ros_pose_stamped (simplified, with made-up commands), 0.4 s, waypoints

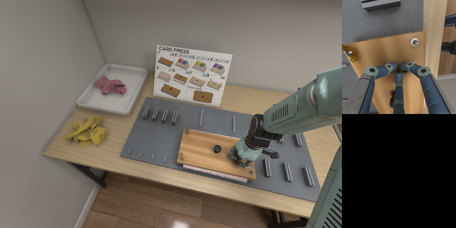R 370 5 80, -1 0 -100, -78 62 0, 13, tips 0 -14 147, 11 6 147, -14 8 147. Base. Camera 44 227 738, 60 14 -79, 23 -97 0
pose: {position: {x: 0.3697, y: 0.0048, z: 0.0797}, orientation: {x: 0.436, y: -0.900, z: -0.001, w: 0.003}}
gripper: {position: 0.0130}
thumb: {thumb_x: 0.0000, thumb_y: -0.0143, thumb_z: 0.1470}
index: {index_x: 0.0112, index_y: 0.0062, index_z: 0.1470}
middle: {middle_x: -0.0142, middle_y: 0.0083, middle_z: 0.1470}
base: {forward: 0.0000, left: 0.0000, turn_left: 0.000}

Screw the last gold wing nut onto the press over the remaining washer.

pose: {position: {x: 0.3699, y: 0.0047, z: 0.0794}, orientation: {x: 0.436, y: -0.900, z: -0.001, w: 0.003}}
gripper: {position: 0.0003}
thumb: {thumb_x: 0.0000, thumb_y: -0.0053, thumb_z: 0.1439}
index: {index_x: 0.0042, index_y: 0.0023, index_z: 0.1429}
middle: {middle_x: -0.0038, middle_y: 0.0014, middle_z: 0.1420}
